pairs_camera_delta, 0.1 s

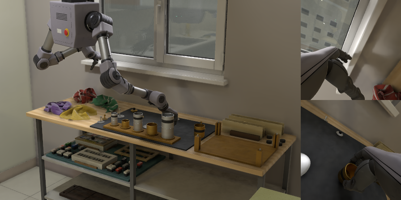R 111 154 2706, 0 96 28, 75 -18 63, 42, tips 15 19 124, 23 76 125, 5 76 125, -11 40 63, -27 38 57. L -388 -255 3259, -21 61 76, -65 49 -58, 96, tips 15 12 123, 26 -105 124, 5 -106 125, -16 -106 122, -40 -102 103. Base. Camera 970, 1 -96 -28

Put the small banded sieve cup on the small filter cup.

R: position x=+0 y=-14 z=-4 rotation rx=+0.0 ry=+0.5 rz=+0.1 grip=-15 thumb thumb_x=+1 thumb_y=+22 thumb_z=-5 index index_x=-1 index_y=-14 index_z=-3 middle middle_x=+0 middle_y=-12 middle_z=-3 ring ring_x=+0 ring_y=+0 ring_z=-2 little little_x=+0 little_y=+0 little_z=-1 | base forward=+0 left=+0 turn_left=+0.0
